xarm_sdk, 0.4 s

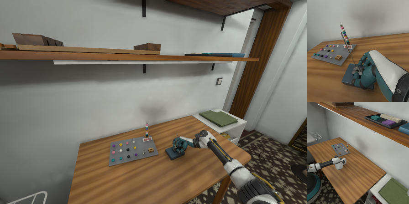R 508 -448 43, 11 76 -64, 99 -11 5, 13, tips 17 26 106, 18 65 107, 7 43 71, -10 40 63, -21 39 56. Base. Camera 104 -50 628, 80 -44 -40, -47 -88 3
arm.set_servo_cartesian([508.2, -448.0, 42.8, 175.9, -50.3, 86.9])
arm.set_gripper_position(116)
arm.move_thumb(17.5, 25.7, 106.3)
arm.move_index(17.5, 64.8, 107.5)
arm.move_middle(6.7, 42.8, 70.6)
arm.move_ring(-10.0, 40.3, 62.6)
arm.move_little(-21.3, 39.1, 56.4)
base.move(0.0, 0.0, 0.0)

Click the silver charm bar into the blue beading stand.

arm.set_servo_cartesian([507.3, -448.7, 45.3, 177.4, -41.7, 86.3])
arm.set_gripper_position(91)
arm.move_thumb(17.4, 29.4, 105.6)
arm.move_index(17.0, 65.7, 107.7)
arm.move_middle(6.1, 43.2, 73.9)
arm.move_ring(-10.0, 39.7, 65.4)
arm.move_little(-21.2, 38.8, 59.9)
base.move(0.0, 0.1, 0.0)
